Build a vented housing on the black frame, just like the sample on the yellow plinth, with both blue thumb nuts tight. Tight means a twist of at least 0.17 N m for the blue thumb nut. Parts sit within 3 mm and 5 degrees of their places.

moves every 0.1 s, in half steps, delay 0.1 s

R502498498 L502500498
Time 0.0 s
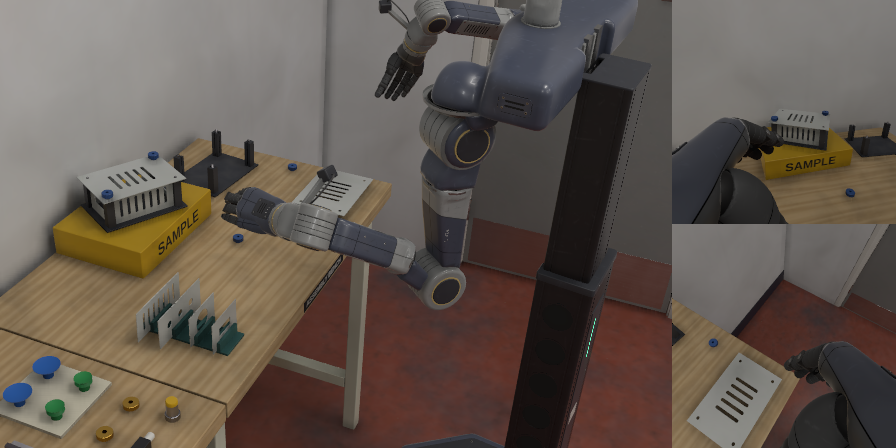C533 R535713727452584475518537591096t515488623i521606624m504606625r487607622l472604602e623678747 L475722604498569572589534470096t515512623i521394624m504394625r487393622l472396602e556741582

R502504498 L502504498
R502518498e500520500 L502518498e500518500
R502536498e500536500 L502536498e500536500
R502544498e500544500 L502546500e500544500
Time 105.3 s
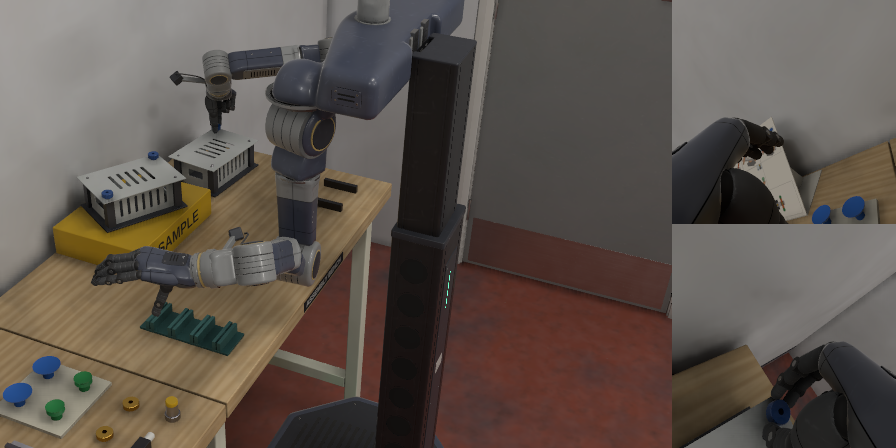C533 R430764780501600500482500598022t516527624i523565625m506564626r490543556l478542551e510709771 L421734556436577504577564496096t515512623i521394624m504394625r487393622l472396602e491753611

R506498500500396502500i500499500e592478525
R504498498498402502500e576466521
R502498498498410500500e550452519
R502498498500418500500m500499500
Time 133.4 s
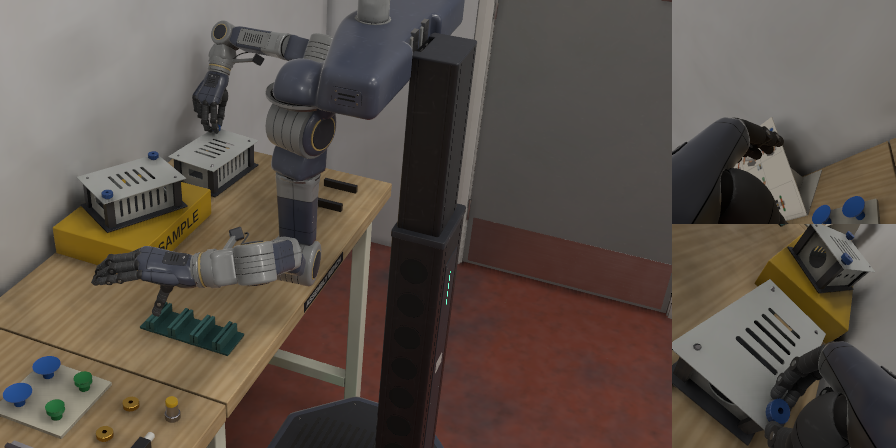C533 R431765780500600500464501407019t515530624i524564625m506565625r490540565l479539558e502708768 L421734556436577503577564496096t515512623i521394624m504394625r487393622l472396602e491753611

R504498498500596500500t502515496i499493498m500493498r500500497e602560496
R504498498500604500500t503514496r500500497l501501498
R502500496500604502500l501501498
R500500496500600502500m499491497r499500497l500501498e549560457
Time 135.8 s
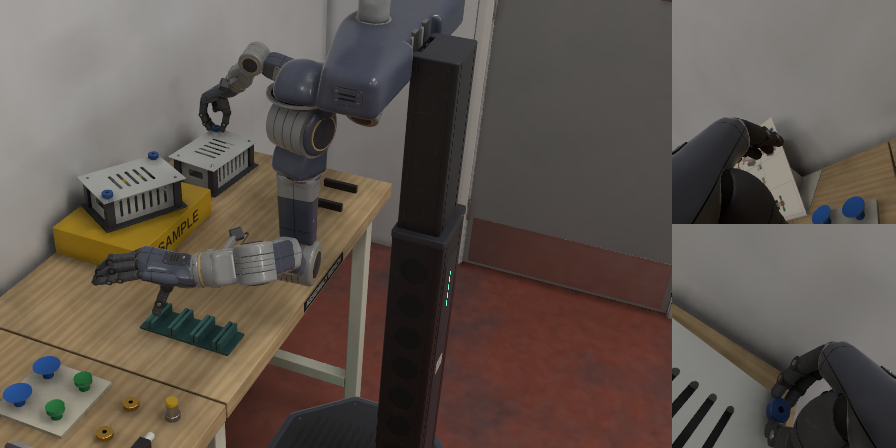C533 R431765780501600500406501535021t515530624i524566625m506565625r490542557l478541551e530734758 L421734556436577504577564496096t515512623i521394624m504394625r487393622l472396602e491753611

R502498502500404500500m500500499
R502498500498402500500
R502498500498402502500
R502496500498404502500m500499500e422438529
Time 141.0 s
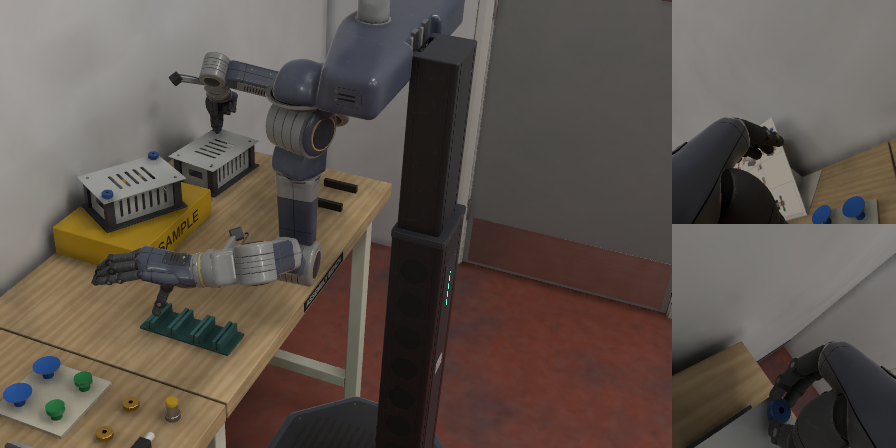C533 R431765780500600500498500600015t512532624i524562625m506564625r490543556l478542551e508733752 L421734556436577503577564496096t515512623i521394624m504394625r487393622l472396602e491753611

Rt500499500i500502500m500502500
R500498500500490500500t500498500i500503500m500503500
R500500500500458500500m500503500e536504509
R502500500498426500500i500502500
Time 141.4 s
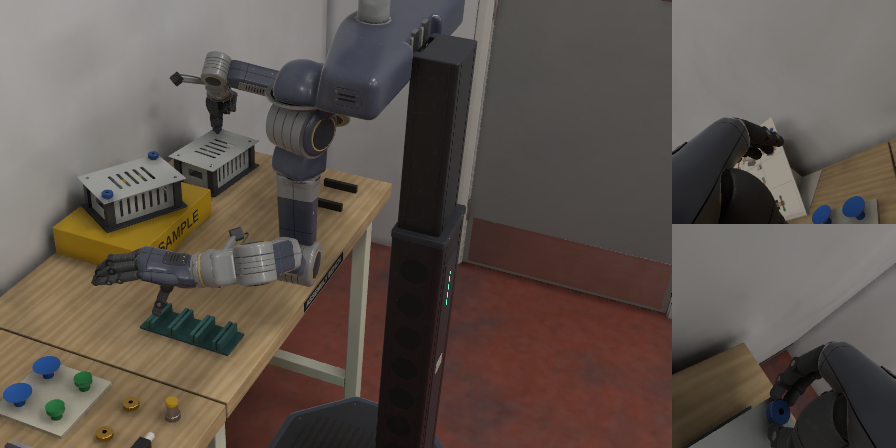C533 R431764780500600500490500599021t511529624i524564625m506567625r490543556l478542551e509733752 L421734556436577504577564496096t515512623i521394624m504394625r487393622l472396602e491753611

R506500500498412500500m500499500
R504498500500408502500e568506513
R504498500500408502500
R502498500500408502500
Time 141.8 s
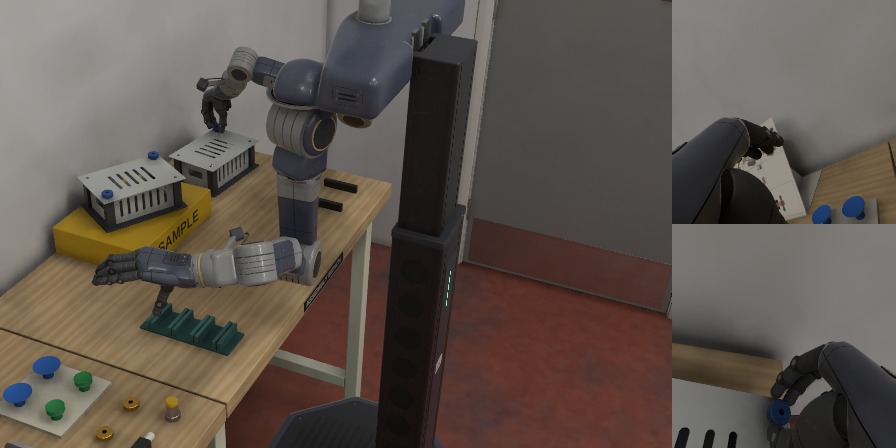C533 R431765780501600500431501572022t512529624i524566625m506566625r490543556l478542551e523735755 L421734556436577504576564496096t515512623i521394624m504394625r487393622l472396602e491753611

R502498500500408502500
R502498500500408500500
R502500502498410500500e501458540
R502498502498416502500t503500500i499497500m500496500r500497510l501497509
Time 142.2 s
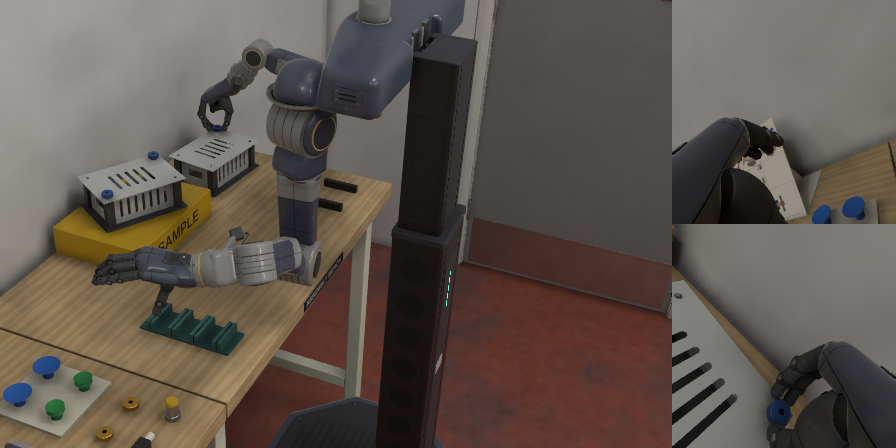C533 R432765780502600500401502511022t512528624i524566625m506566625r490543556l478542551e531731761 L421734556436577504577564496096t515512623i521394624m504394625r487393622l472396602e491753611

R502496502498448504500i499496500m500495500
Rm500495500
R502498498500500500500t501500500i500501500
R504498498500504500500t501509498i499497499m500496498r500501500
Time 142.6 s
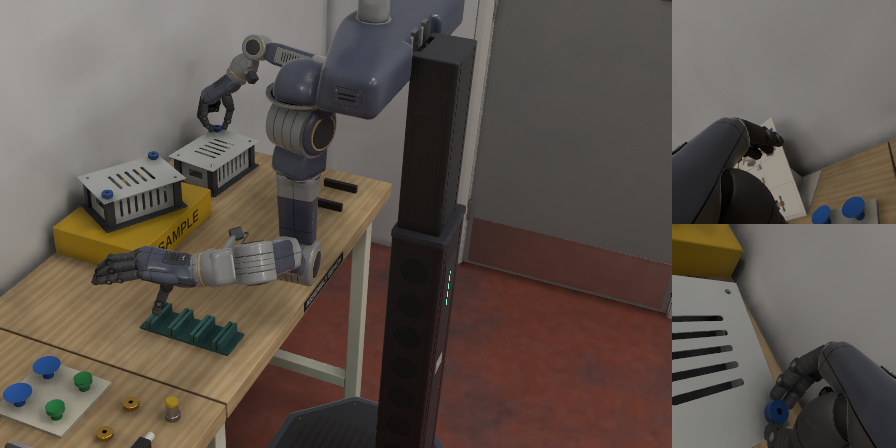C533 R431765780500600500402500480020t514528624i524563625m506563626r490540565l479539559e529725765 L421734556436577503577564496096t515512623i521394624m504394625r487393622l472396602e491753611

R504498498500504500500t502518495i499492498m499492496r500500497l500500498
R502498500500508500500l501500497
R502498498500526500500i499492498m499491496r500500497
R502498498500546500500t502516495r500500497l501501497
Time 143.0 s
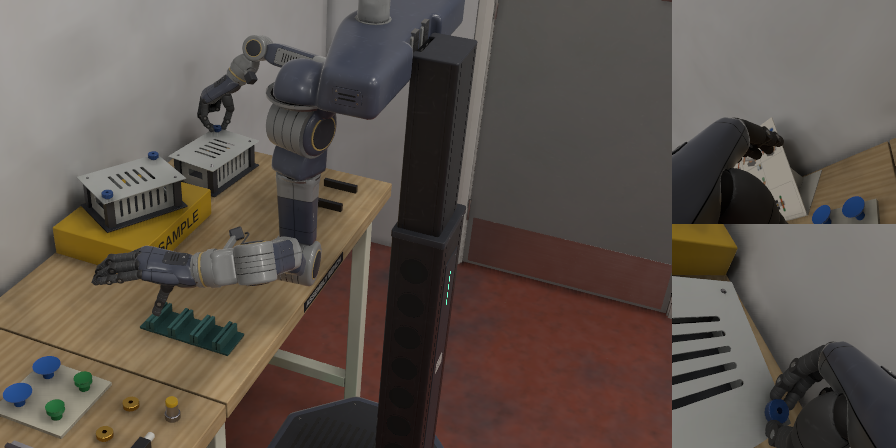C533 R432765780500600500401500486016t514531624i524562625m506562625r490540563l479539557e529726765 L421734556436577503577564496096t515512623i521394624m504394625r487393622l472396602e491753611

R502498498500554500500i498492497m500490496
R502498498502556500500t505518495i498492497r500500497l500500498
R502498498502556500500t507520494i498491497m500488495r500501497l500500498e498516486
R502498498500556500500t509522492i498489496m500487494l500500498
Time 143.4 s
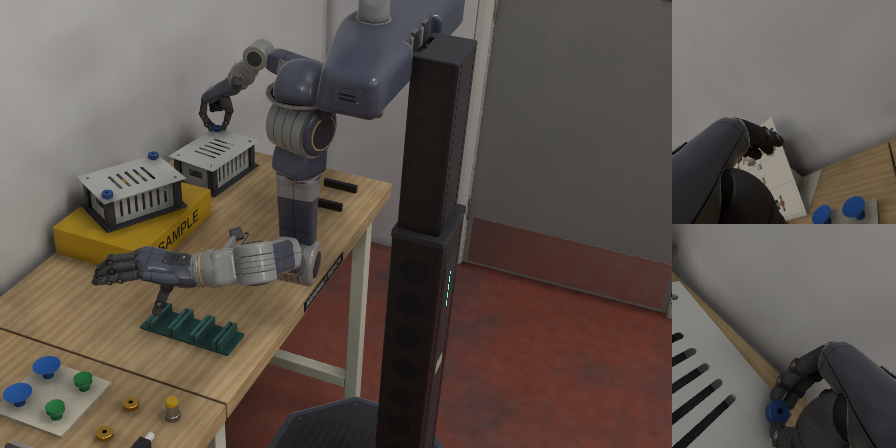C533 R432765780500600500404500527015t510531623i524562625m506562625r490540560l479539555e531731761 L421734556436577503577564496096t515512623i521394624m504394625r487393622l472396602e491753611

R502498496500556500500r500501497l500501498
R502498496500552500500t511522492r500501498l500501498
R502498496500532500500m498487494
R502498496500512500500t513522492r500501499l500501499
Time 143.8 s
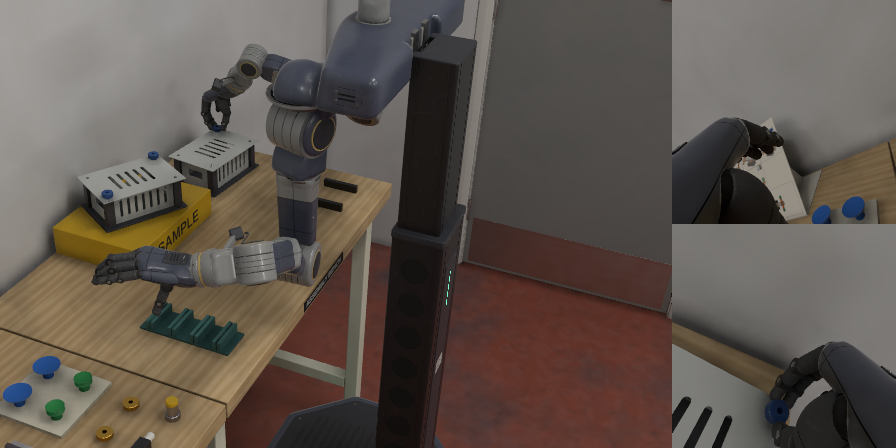C533 R432765780500600500421500561015t508532623i524561625m507562625r490541557l478540552e529734757 L421734556436577503577564496096t515512623i521394624m504394625r487393622l472396602e491754611

hold
R502498498
Rt509517495i498492498m500490496r500501499
R502498500500494500500t501506499i499497500m500496499r500501500
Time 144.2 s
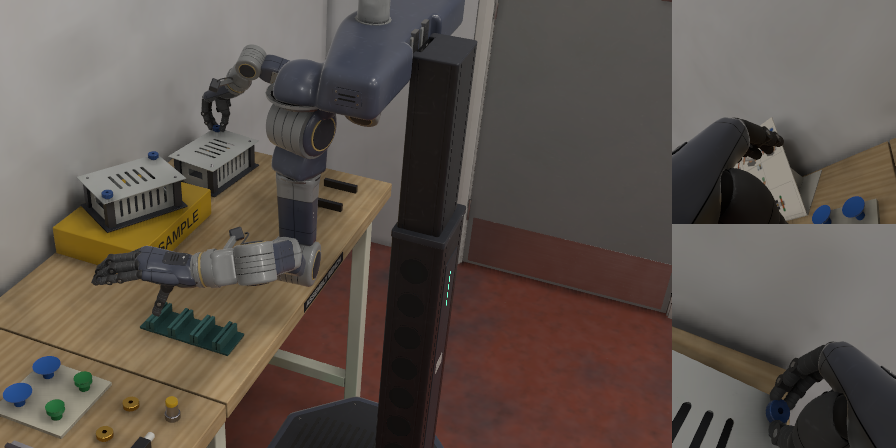C533 R432765780500600500422500563015t512532623i524561625m506562625r490542556l478541551e528734757 L421734556436577503577564496096t515512623i521394624m504394625r487393622l472396602e491754611

R502498498500488500500t498500500i500501500m500501500r500499500
R502498498500486500500t498498500i500502500m500502500r500499500
R502496500500486500500t499497499i500503499m500503499
R502484500t499496499i500504499m500504499
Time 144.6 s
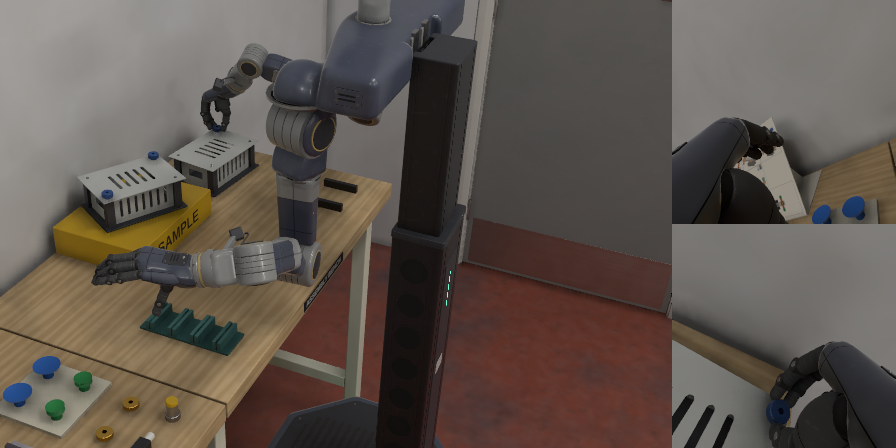C533 R432764780500600500417500555019t510530624i524564625m506565626r490542556l478541551e529734757 L421734556436577503577564496096t515512623i521394624m504394625r487393622l472396602e491754611

R502472500500498500500t502492500i500509500m500508500r500499502l501498502e496484516
R502466498t504493501r500499506l501498506
R502468498i500505501r500499505
R500480498t503498501l500500503
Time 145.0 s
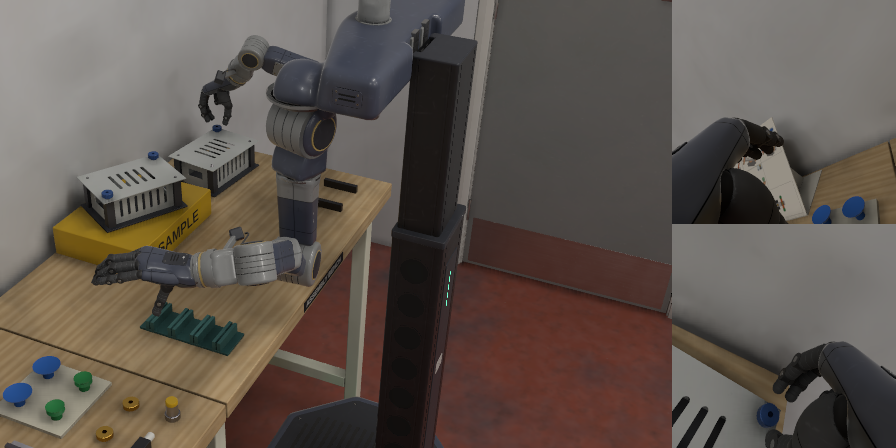C533 R432759780500600500416500553035t512522624i524572625m506572625r490540560l479539555e529731760 L421734556436577503577564496096t515512623i521394624m504394625r487393622l472396602e491754611

R500492498r500500502l500500502
Rr500500502l500500502
Rt501500500
R506494500500496500500r500500502l500500502
R522472494500484500500r500500502
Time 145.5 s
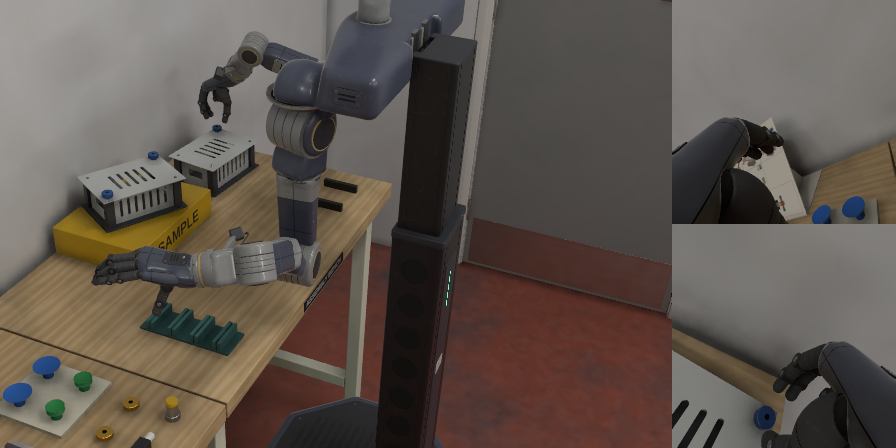C533 R431757780500600500415500553037t514521625i524573625m506573625r490540563l479539558e528731761 L421734556436577503577564496096t515512623i521394624m504394625r487393622l472396602e491754611

R538448489500470500500r500500502
R546440487500464500500
R548442487500464500500e534478517
R546452487500464500500
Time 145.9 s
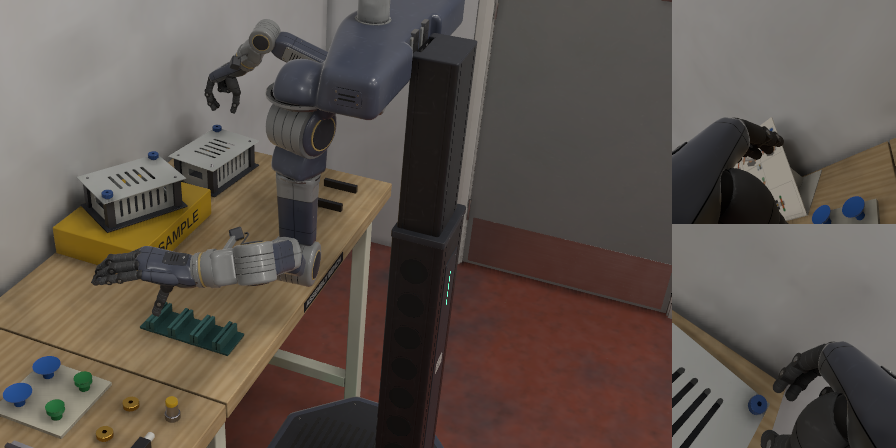C533 R437750779500600500408500540037t515521624i524573625m506573625r490540565l478539560e534729763 L421734556436577504577564496096t515512623i521394624m504394625r487393622l472396602e491754611

R546466487498462500500
R546484487498462500500
R546496487500464500500
R546510485500464498500
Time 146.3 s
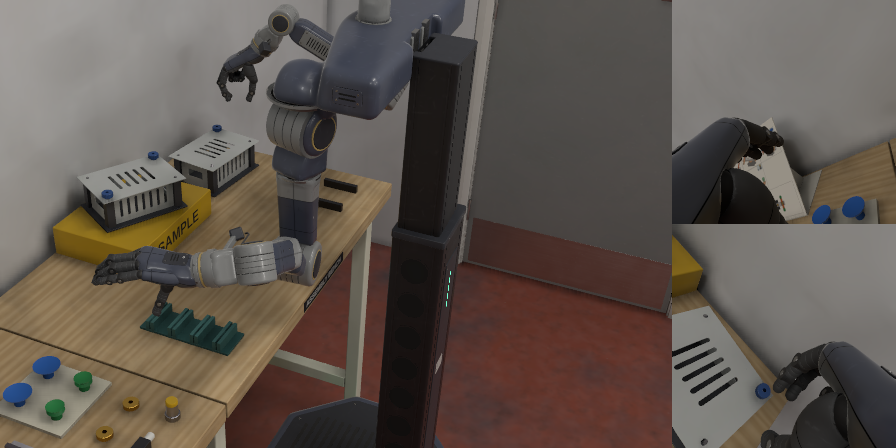C533 R448741776500600500400500509037t515521624i524573625m506573625r490540566l478539560e541726764 L421734556436577503577564496096t515512623i521394624m504394625r487393622l472396602e491753611

R546520485498464498500
R546528487498464500500
R546534487500464500500e530512480
R546542487500464500500e528510480
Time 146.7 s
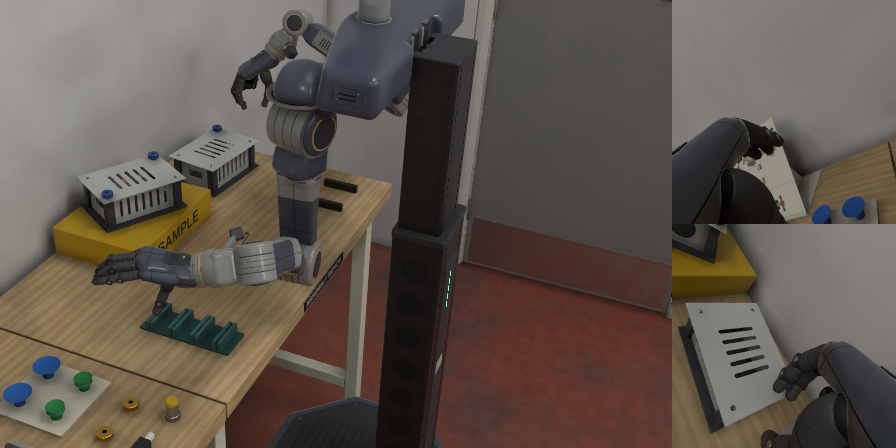C533 R458745773500600500402500481037t515521624i524573625m506573625r490540566l478539560e548729760 L421734556436577504577564496096t515512623i521394624m504394625r487393622l472396602e491753611

R546546487500464500500
R546550485500462500500
R546552485500462500500
R546552487500464498500
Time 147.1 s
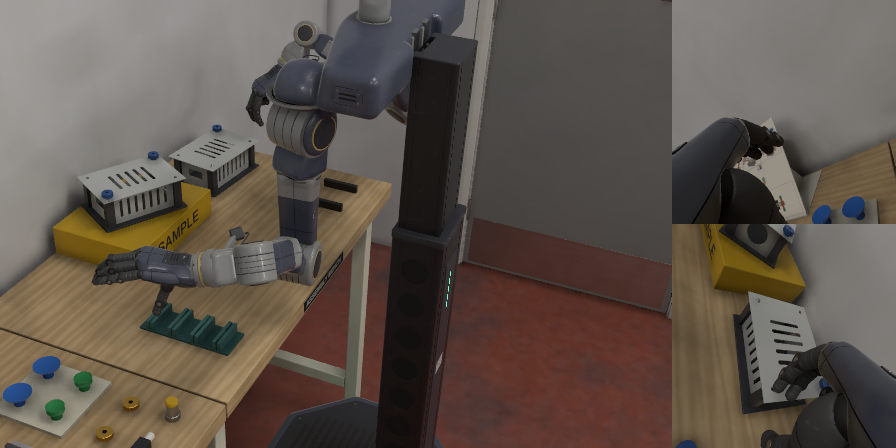C533 R468755770500600500411500454037t515521624i524573625m506573625r490540566l478539560e554732755 L421734556436577503577564496096t515512623i521394624m504394625r487393622l472396602e491753611

R544552487500464498500
R546554487500464500500
R544558487500466500500e516506486
R534558489500474500500
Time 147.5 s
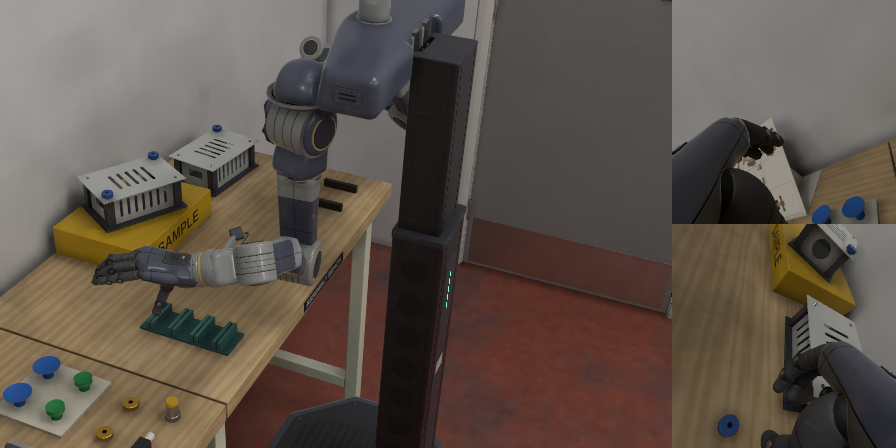C533 R478767768500600500427500432037t515521624i524573625m506573625r490540566l478539560e557735750 L421734556436577503577564496096t515512623i521394624m504394625r487393622l472396602e491753611

R522552494500484500500
R510530496500492500500
R504510498
hold
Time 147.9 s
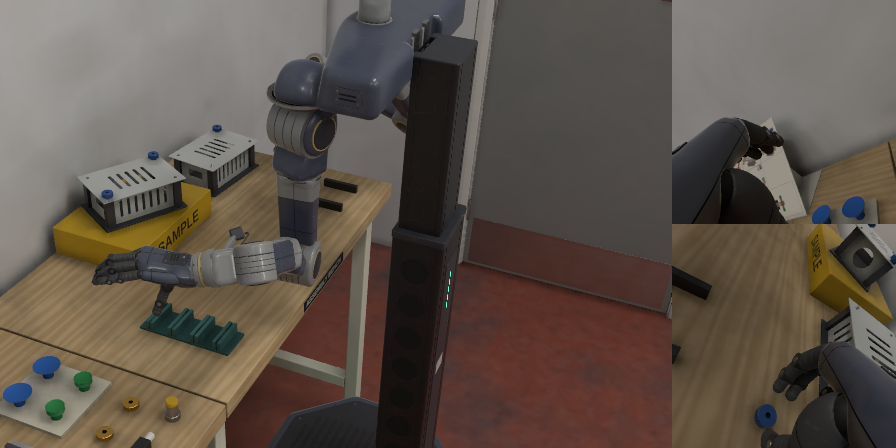C533 R483778766499600500437500422037t515521624i524573625m506573625r490540566l478539560e559736747 L421734556436577503577564496096t515512623i521394624m504394625r487393622l472396602e491754611

hold
R502510500
R502522500
R500526498
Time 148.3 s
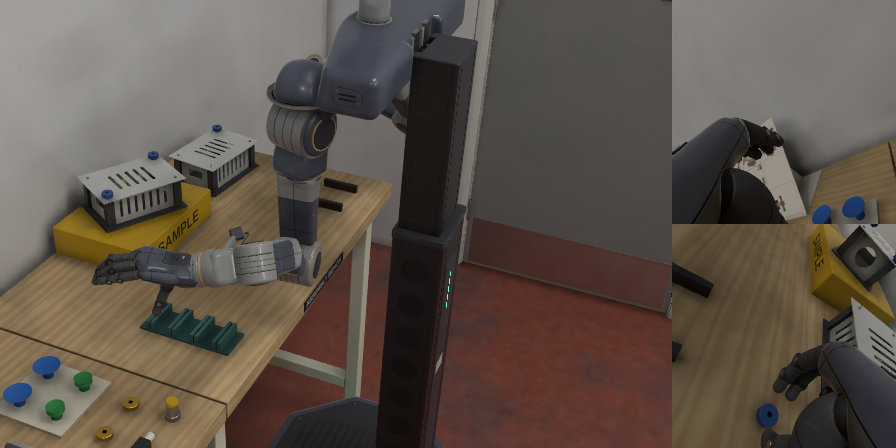C533 R483779766500600500437500422037t515521624i524573625m506573625r490540566l478539560e558737747 L421734556436577503577564496096t515512623i521394624m504394625r487393622l472396602e491754611

R500524498t500505500i500495500m501496500
R502514498m501495500
R502504500500502500500t500505500i500495500m500495500
Rt500505500i500494500m500495500
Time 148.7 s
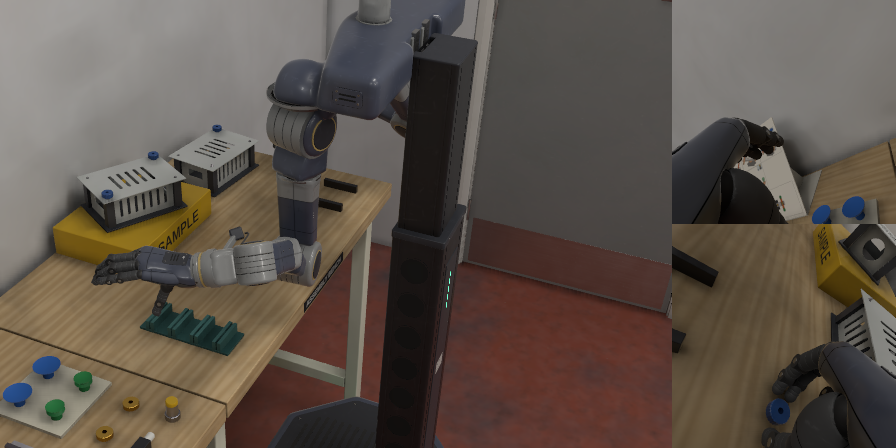C533 R483784766500600500437500422030t515524624i524569626m507570625r490540566l478539560e558738745 L421734556436577503577564496096t515512623i521394624m504394625r487393622l472396602e491754611

R502498498500502500500t500504500i500495500m500495500
R502498498500504500500t500504500i500494500m500495500
Rt500504500i500494500m500494500
Rt500500499i500494500m500499500
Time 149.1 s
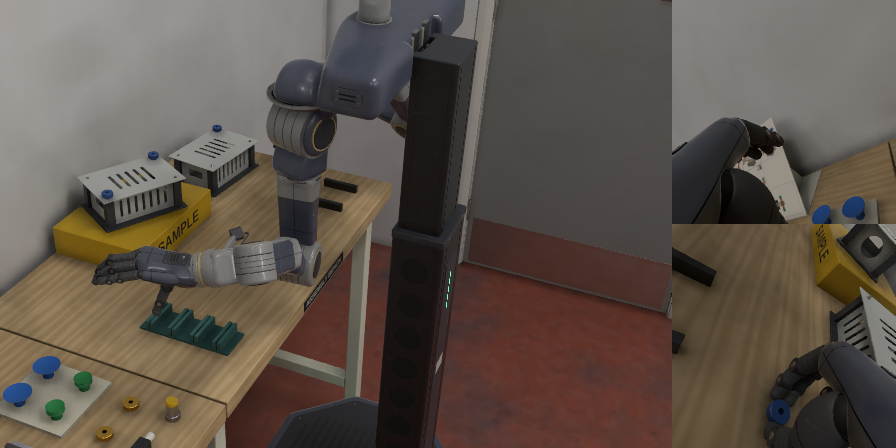C533 R483784766500600500436500423020t515529625i524563626m507565626r490540566l478539560e558738745 L421734556436577503577564496096t515512623i521394624m504394625r487393622l472396602e491754611

Rt500504499i499498499m500498499
Rt501510497i499497498m500497498r500500498l501500498
Rt501514497m500495498r500500497
R500494496t501510498m500496499l501500497
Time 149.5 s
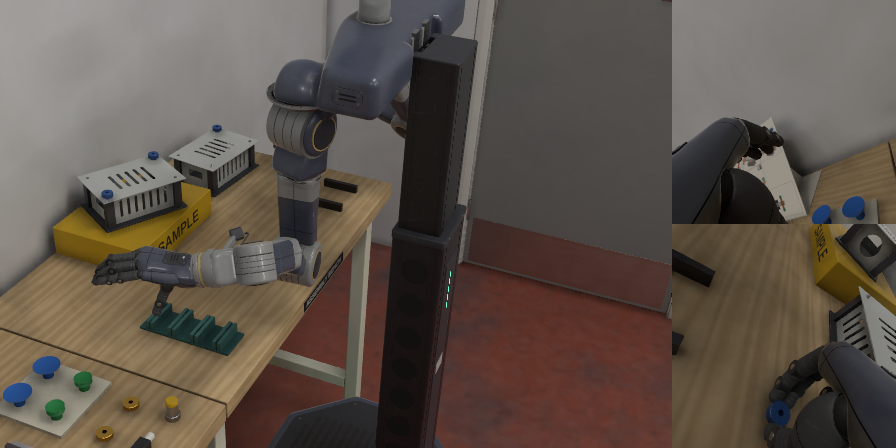C533 R483784766500600500435500424019t515528624i524561626m506563626r490540566l478539560e558738745 L421734556436577503577564496096t515512623i521394624m504394625r487393622l472396602e491754611

R490464480500490500500i499496499m499495498r500500497
R475436460500478500500t501509498i499495499r500500497l501500497e491482532
R465438445502470500500e479480538
R459454435500466500500t501510497m500494498r500500497l500500498e467486537
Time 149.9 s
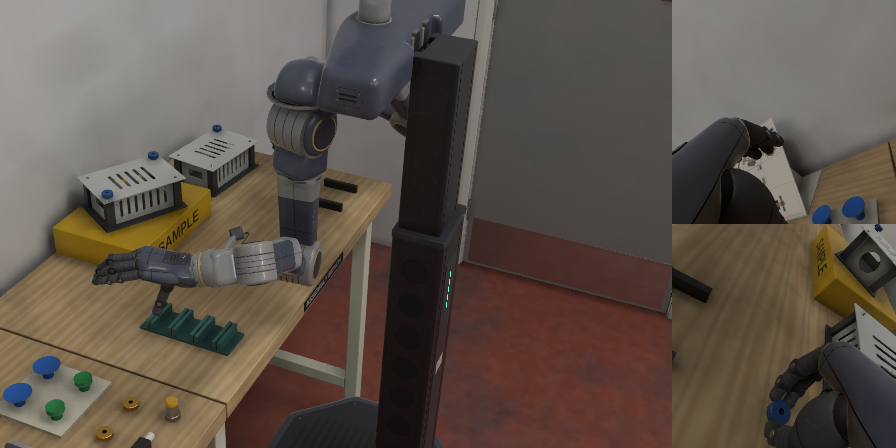C533 R480777762500600500442500419017t515530624i524561625m506563625r491540561l479539556e557736748 L421734556436577503576564496096t515512623i521394624m504394625r487393622l472396602e491753611

R455462431500464500500t501511497i499494498l500500498e455486539
R451464433500462500500r499501497l500500498
R443462437498462500500t500512497l500501498
R433462443498464500500t500513496m500493497
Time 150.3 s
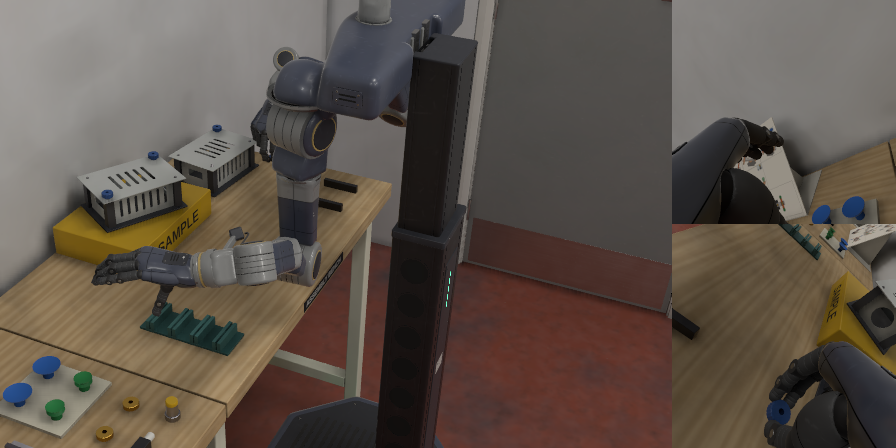C533 R471769749500600501463501407017t515530624i524561625m506563625r491540559l479539554e547733757 L421734556436577503577564496096t515512623i521394624m504394625r487393622l472396602e491754611

R421464451500466500500r500501499l500501499
R409468459500466502500l500501499
R401470468500468502500r500501499e378446522
R402476476500472502500
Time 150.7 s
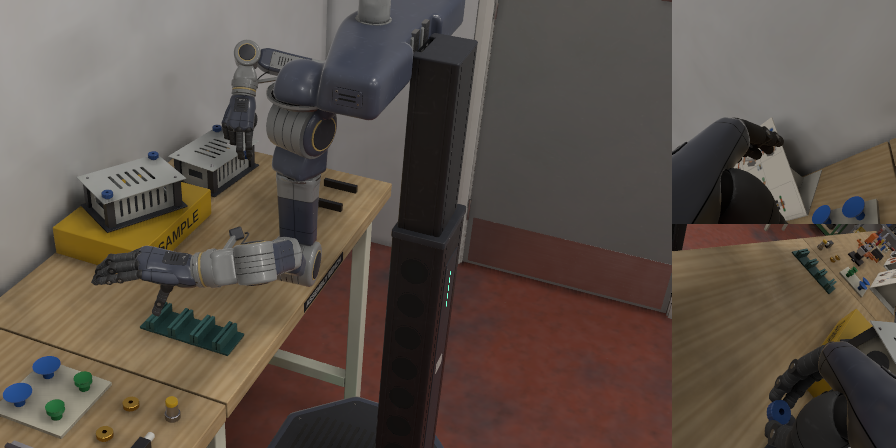C533 R455761738501600500490500401017t515530624i524561625m506563625r490541557l479540552e524725765 L421734556436577503577564496096t515512623i521394624m504394625r487393622l472396602e491754611

R424498483500480502500
R452518487500488502500r500502499l500501499
R478516494500494502500
hold
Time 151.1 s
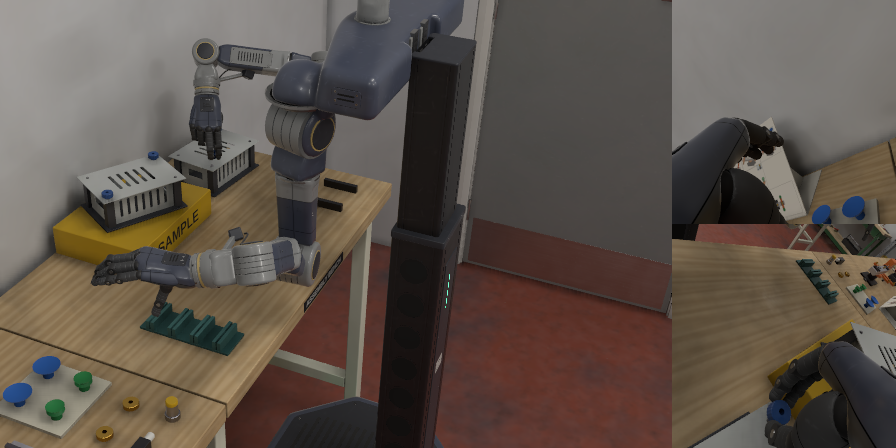C533 R436759732501600500508500400017t515530624i524561625m506563625r490542556l478541551e503717764 L421734556436577503577564496096t515512623i521394624m504394625r487393622l472396602e491753611

hold
hold
hold
hold
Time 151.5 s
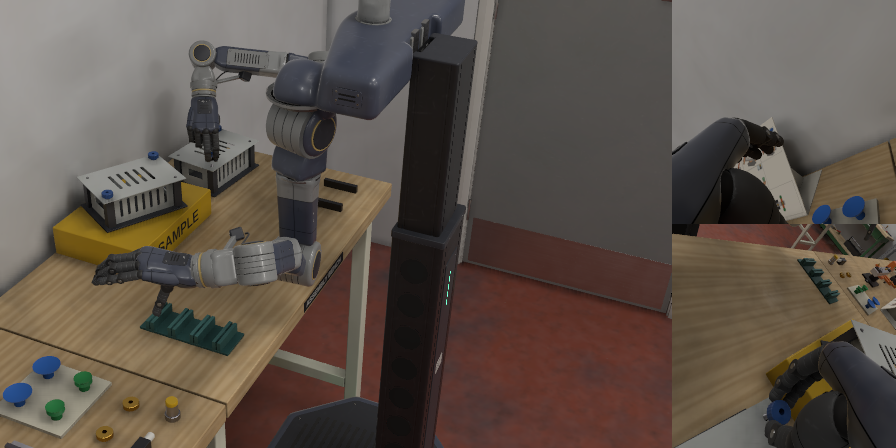C533 R434760732500600500510500401017t515530624i524561625m506563625r490543556l478542551e502717764 L421734556436577503576564496096t515512623i521394624m504394625r487393622l472396602e491753611

R504510498
R506520498
R504518500
R502512500500508500500
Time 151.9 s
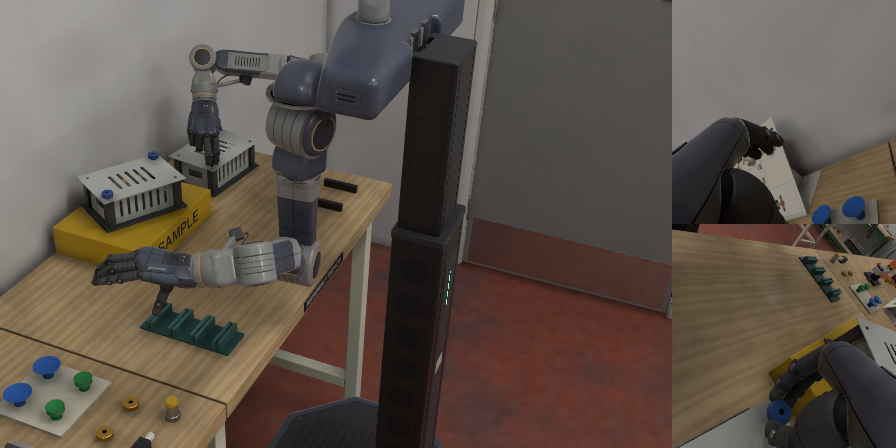C533 R434763732500600500510500401017t515530624i524561625m506563625r490543556l478542551e503718763 L421734556436577504577564496096t515512623i521394624m504394625r487393622l472396602e491753611

R502506498500546500500e540522503
R504500498500586500500
R504500500500604500500
R502500500500608500500
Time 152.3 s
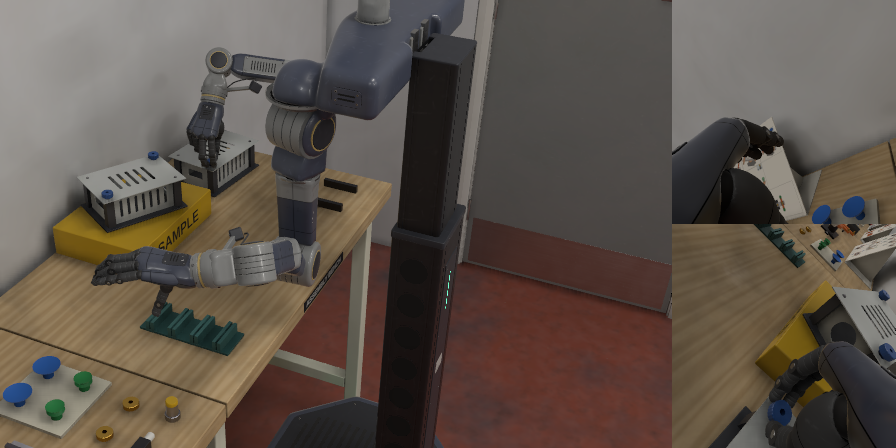C533 R434764732500600500477501403016t514530624i524560625m506563625r490543556l478542551e512723763 L421734556436577504577564496096t515512623i521394624m504394625r487393622l472396602e491753611

R500500500500608500500t503512497e575552465
R500500500502608500500
R500500500502608500500
R500500500500608502500
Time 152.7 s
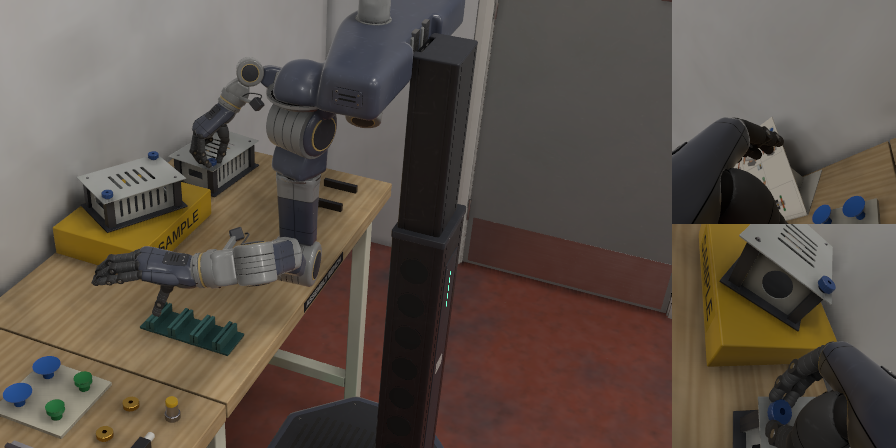C533 R434764731501600500408501460016t515531624i524561625m506564625r490543556l478542551e528735756 L421734556436577504577564496096t515512623i521394624m504394625r487393622l472396602e491753611

R500500500500608502500
R500500500502610500500
R500500502502610498500e449516463
R502500502502608498500
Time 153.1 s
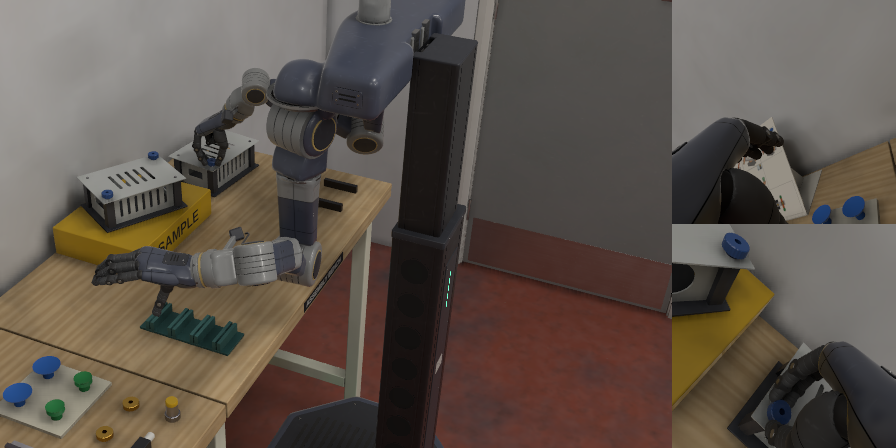C533 R434764731500600499409500541016t515531624i524561625m506564625r490543556l478542551e528745741 L421734556436577503577564496096t515512623i521394624m504394625r487393622l472396602e491753611

R502500502502608500500e414488489
R502500502502602500500
R502498502500562500500
R502498500500522500500
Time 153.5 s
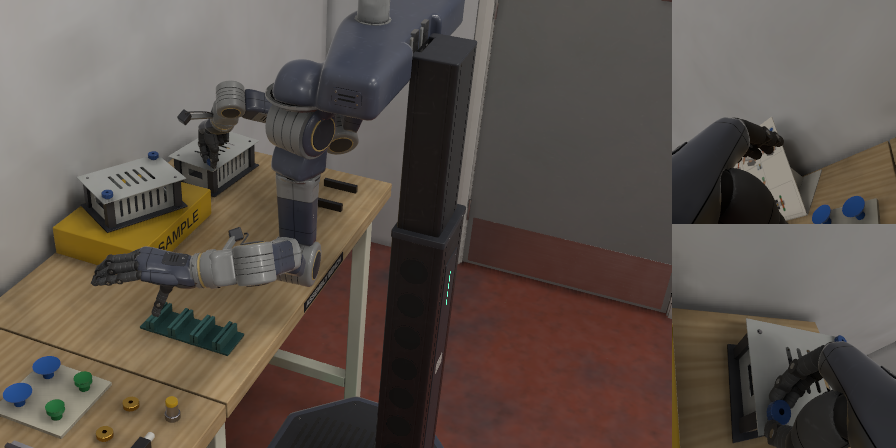C533 R433764731500600500461500592016t515530624i524561625m506563625r490543556l478542551e511744737 L421734556436577504577564496096t515512623i521394624m504394625r487393622l472396602e491753611

Rt501511497m500494498
R504500502t501508498i499496499m500495498
Rt501506498i499497499m500496498
R504498500500498500500t500502500i500499500m500499500
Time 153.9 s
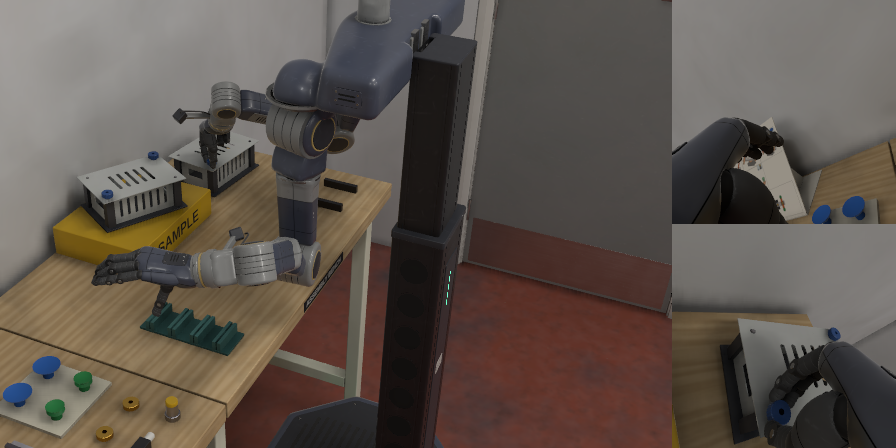C533 R434764732500600500465500594017t515530624i524561625m507563625r490543556l478542551e509743736 L421734556436577504577564496096t515512623i521394624m504394625r487393622l472396602e491753611

R504498498500496500500t500499500i500501500m500501500
R504498498500496500500t500498500i500502500m500502500
R504498500500490500500t500498500i500503500m500503500
R504498500498452500500t500498500
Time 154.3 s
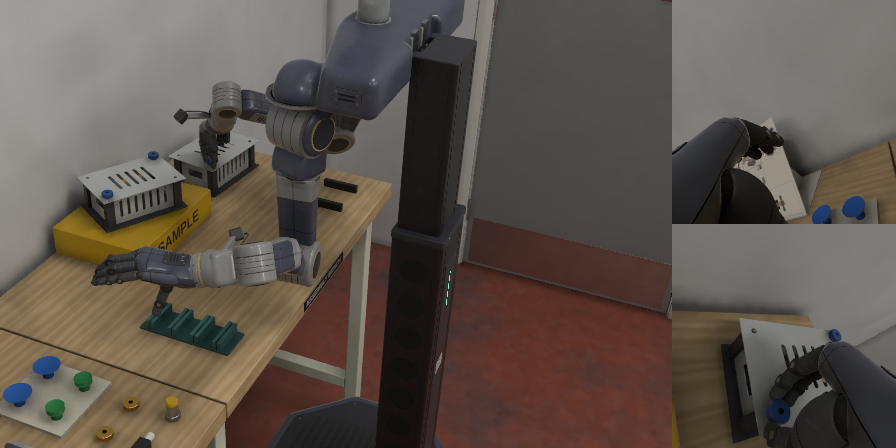C533 R434764731500600500463500593021t515528624i524563626m507565625r490543556l478542551e509743736 L421734556436577504577564496096t515512623i521394624m504394625r487393622l472396602e491753611

R504500500498414500500t500499500m500501500e576514515
R504500500500396500500i500502500r500499502l500499501
R504498502500392502500e572502519
R502498502500392502500
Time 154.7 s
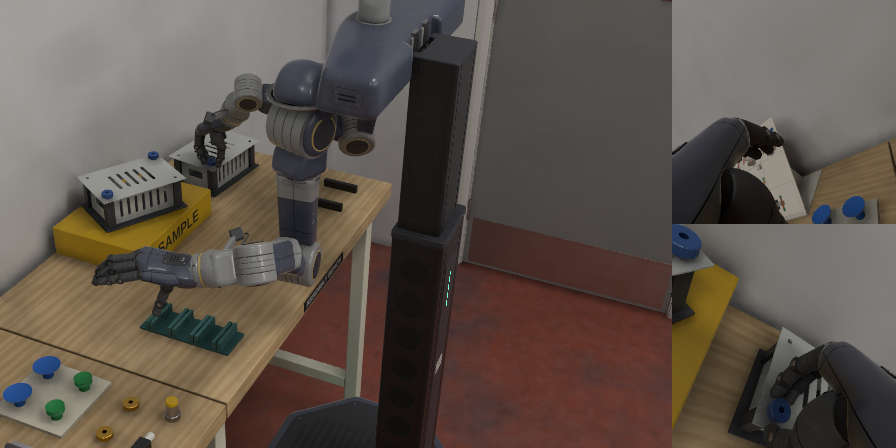C533 R434764731501600500414501552024t515527624i525565626m507567626r490543556l478542551e522746739 L421734556436577504576564496096t515512623i521394624m504394625r487393622l472396602e491753611

R502498500500392502500r500499502l500500501
R502498500498394500500i499500500l501498505
R502498502498394500500r500498507
R502498504498392500500l501500503
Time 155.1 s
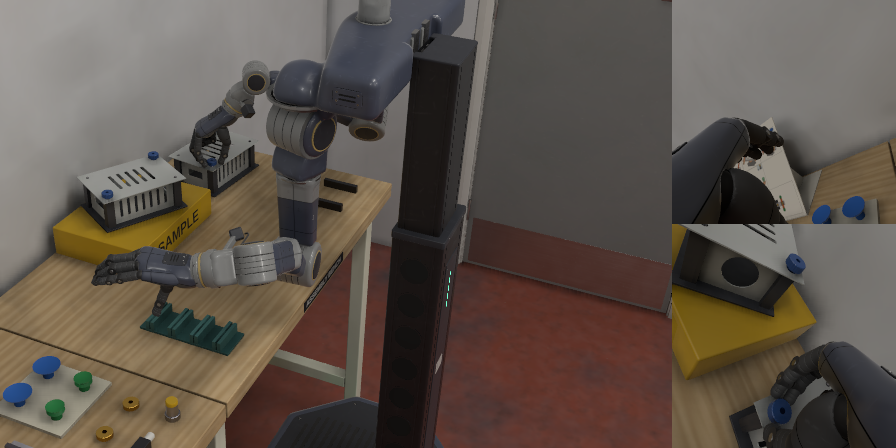C533 R434764731501600501401501483024t515527624i524566626m507567626r490542558l478541553e530741749 L421734556436577504577564496096t515512623i521394624m504394625r487393622l472396602e491754611

R500498502498392500500l500500503
R500496500496392500500r500500502
R500496500496394500500e419438533
R500496500498394502500l501500501
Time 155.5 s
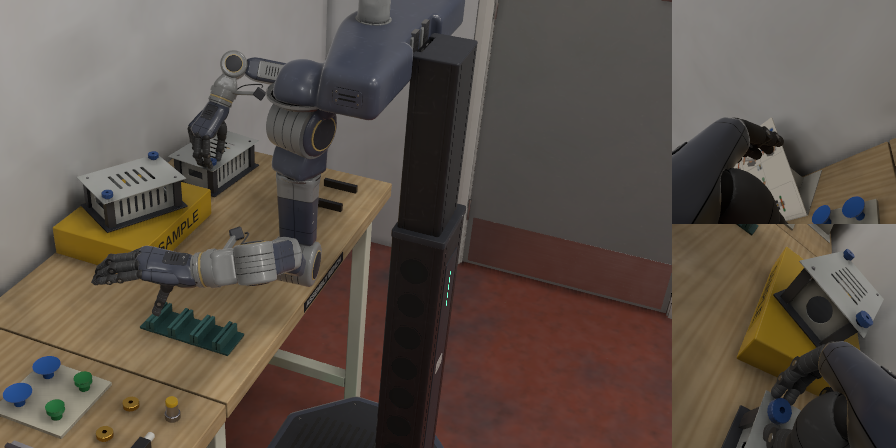C533 R434764732501600501445501416025t515527624i524566626m507567626r490540565l478539558e520728762 L421734556436577503576564496096t515512623i521394624m504394625r487393622l472396602e491754611

R500498500500400502500t500504500i500496500m500495500r500500501l501500502
R500498498500440500500i500498499m499498499l501500501
R500498498500490500500t501509498i500495499m499495498r500500499l500500499
R504498500500544500500t501514496i499493498m499494497r500500497l500500497e540520505
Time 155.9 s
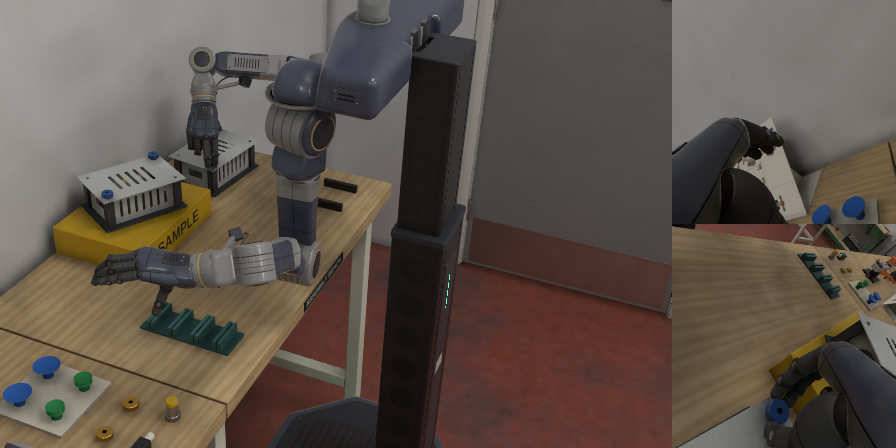C533 R434764732500600500509500400020t515529625i524564625m506564625r490540566l479539559e503718763 L421734556436577504577564496096t515512623i521394624m504394625r487393622l472396602e491753611

R506500500500586500500t501516495i499492498m500494498
R504500500500604500500m500494498r500500497l501500497
R504498498500608500500i499492498m500493498r500500497e588552479
R502500498502608500500t504514496l501501498
